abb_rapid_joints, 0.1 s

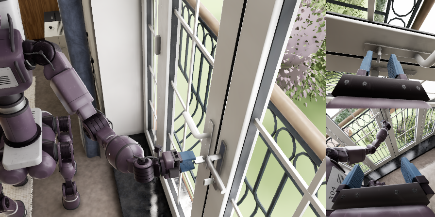R joints 50 59 0 143 -85 55 18, 469 -111 1178, 24 93 -28, 92 -30 -24, 94. L joints 57 31 27 57 -75 -69 -16, 729 698 979, 0 100 0, 0 0 100, 40. Torso joints 167. Camera 1401 382 1862, -72 22 -66, 27 96 2
T_ROB_R: MoveAbsJ [50.1,59.4,-0.2,143.4,-84.8,55.1,18.0], vmax, fine, tool0;
T_ROB_R: g_MoveTo 94.0;
T_ROB_L: MoveAbsJ [57.3,31.4,26.8,57.5,-75.5,-68.7,-15.6], vmax, fine, tool0;
T_ROB_L: g_MoveTo 40.5;
Set_torso [167.1];

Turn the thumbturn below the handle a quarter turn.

T_ROB_R: MoveAbsJ [50.0,59.3,-0.3,143.4,-84.8,55.1,17.8], vmax, fine, tool0;
T_ROB_L: MoveAbsJ [58.6,33.8,27.0,52.5,-74.9,-66.4,-13.1], vmax, fine, tool0;
T_ROB_L: g_MoveTo 0.4;
